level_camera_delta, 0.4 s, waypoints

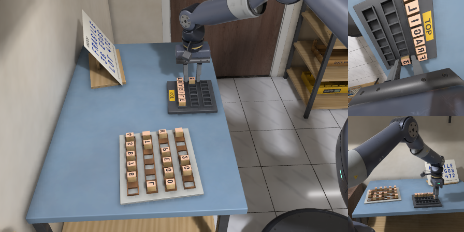R 56 656 933, 1 100 0, -100 1 -4, 31. Camera 698, -1 67 75, 100 1 0

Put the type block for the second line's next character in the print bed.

R492480483500500500500
